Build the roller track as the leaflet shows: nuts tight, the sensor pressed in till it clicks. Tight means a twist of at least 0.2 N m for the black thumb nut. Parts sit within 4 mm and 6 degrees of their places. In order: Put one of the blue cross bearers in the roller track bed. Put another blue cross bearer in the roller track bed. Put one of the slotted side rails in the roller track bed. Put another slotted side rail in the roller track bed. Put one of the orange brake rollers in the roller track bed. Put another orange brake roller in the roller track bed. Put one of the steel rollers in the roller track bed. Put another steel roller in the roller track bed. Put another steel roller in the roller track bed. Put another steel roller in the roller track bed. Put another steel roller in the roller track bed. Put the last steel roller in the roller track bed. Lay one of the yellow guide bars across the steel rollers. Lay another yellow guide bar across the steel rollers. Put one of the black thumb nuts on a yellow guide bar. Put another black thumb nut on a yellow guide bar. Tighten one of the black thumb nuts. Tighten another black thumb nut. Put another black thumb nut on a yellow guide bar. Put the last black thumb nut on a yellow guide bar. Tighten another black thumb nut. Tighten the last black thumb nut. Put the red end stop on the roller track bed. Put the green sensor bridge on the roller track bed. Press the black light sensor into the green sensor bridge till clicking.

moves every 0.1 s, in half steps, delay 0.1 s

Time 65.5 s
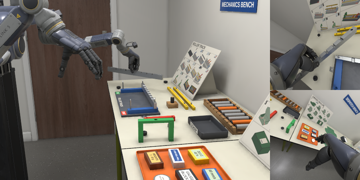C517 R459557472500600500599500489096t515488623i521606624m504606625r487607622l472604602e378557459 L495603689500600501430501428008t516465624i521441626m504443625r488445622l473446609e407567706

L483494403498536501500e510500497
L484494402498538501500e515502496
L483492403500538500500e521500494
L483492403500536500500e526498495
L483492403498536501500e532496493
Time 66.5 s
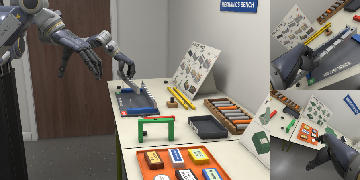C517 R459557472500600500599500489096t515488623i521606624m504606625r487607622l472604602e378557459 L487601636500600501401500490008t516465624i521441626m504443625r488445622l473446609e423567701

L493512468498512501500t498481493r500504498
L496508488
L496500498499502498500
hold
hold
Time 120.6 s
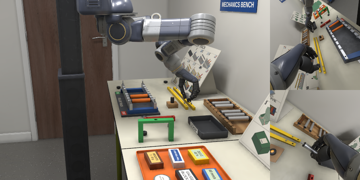C517 R557610590500600499600500508015t515532624i521561626m504561626r487560622l473557609e558529521 L536583687500600500468500595025t515474625i521433626m504433625r487432622l473431609e455541720

R454498542503464500500
R454498542503462500500e507496527
R454500542506462501500e505498524
R454500542506464501500e505502526
R454498542504464499500e506504528
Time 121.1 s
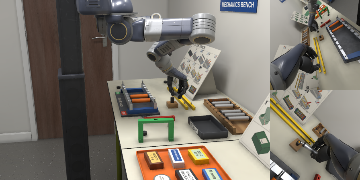C517 R545611602499600502590500543015t515532624i521561626m504561626r487560622l473557609e560530529 L535583687500600500468500595025t515474625i521433626m504433625r487432622l473431609e455541720

R454498542504462499500e504500529
R454500542504462499500e504502529
R454498542504464499500e504500532
R454498542506464498500e504500532
R454498542506464498500e502500533
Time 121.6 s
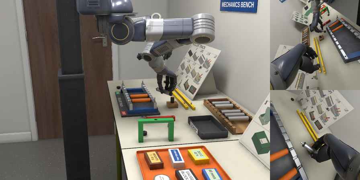C517 R532610614499600505570497572015t515532624i521561626m504561626r487560622l473557609e562530538 L535583687500600500468500595025t515474625i521433626m504433625r487432622l473431609e455541720

R454498542504464499500e502498533
R454498542504462499500e501494534
R454498542506462498500e499496536
R454500542505464496500e500496540
R453498540505464496500e497496542
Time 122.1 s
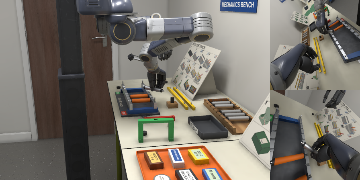C517 R519610627498600509540493592015t515532624i521561626m504561626r487560622l473557609e562529550 L535583687500600500468500595025t515474625i521433626m504433625r487432622l473431609e455541720

R454498542506464498500e495492541
R454498542506464498500e492488546
R454498542505464496500
R455498541505464496500
R456500538505466496500
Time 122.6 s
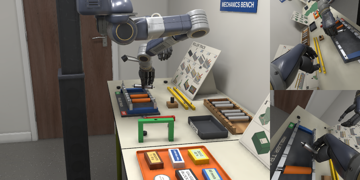C517 R506610640498599512505488599015t515532624i521561626m504561626r487560622l473557609e559526563 L535583687500600500468500595025t515474625i521433626m504433625r487432622l473431609e455541720

R459502533505468496500
R471508524503476498500t499517495
R482514513503488498500
R492510503
R497502500501498502500
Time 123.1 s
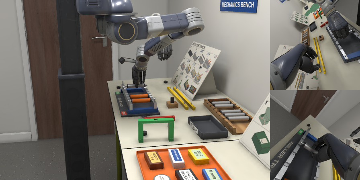C517 R498613647498599514483486597015t515531625i521561626m504561625r487560622l473557609e557528570 L535583687500600500468500595025t515474625i521433626m504433625r487432622l473431609e455541720

hold
hold
hold
R499502496502498499500
R499504496
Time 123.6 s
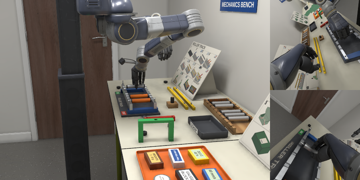C517 R498613647497599515482485597015t515531625i521561626m504561625r487560622l473557609e557528570 L535583687500600500468500595025t515474625i521433626m504433625r487432622l473431609e455541720

R499506496500498500500
R500508497500498500500
R499512498
R498514497e500510503
R499514496
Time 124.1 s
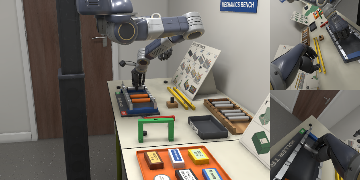C517 R498616647497599515481485597015t515531625i521561626m504561625r487560622l473557609e557530570 L535583687500600500468500595025t515474625i521433626m504433625r487432622l473431609e455541720

R499514498
R499510498
hold
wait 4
Rt500514496i500491497m500497499
Rt500505499i500497499m500499500r500499500
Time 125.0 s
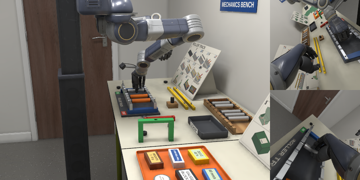C517 R498619647497599515481485597015t515531625i521561626m504561626r487560622l473557609e557533570 L535583687500600500468500595025t515474625i521433626m504433625r487432622l473431609e455541720

Rt500499500i500501500m500501500r500501500l500501500
Rt500498500i500502500m500502500r500502500l500503500
Rt500497500i500503500m500504500r500504500l500504500
Rt500497500i500504500m500504500r500504500l500504500
Rl500503500
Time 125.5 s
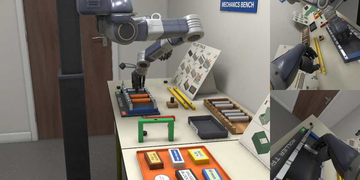C517 R498618647497599515481485597022t515527625i521564626m504565626r487563622l473561609e557533570 L535583687500600500468500595025t515474625i521433626m504433625r487432622l473431609e455541720

Rt500500499r500503500l500508500
hold
Rt500501500
Ri500499499
Rt500501500
hold
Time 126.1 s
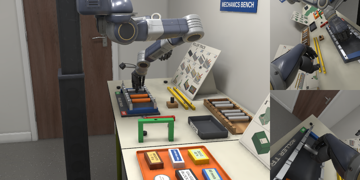C517 R498618647497599515481485597023t515528624i521565625m504566626r487566622l473568609e557532570 L535583687500600500468500595025t515474625i521433626m504433625r487432622l473431609e455541720

R499496498t500497500i500504500m500503500r500504499l500504500
R500480497t500493500i500508500m500507499r500507499l500507500
R504462492500504500500i500507500
R520456480498518501500m500504500r500504500
R533460468496530505500e510464463
R540470463496534505500e509480458
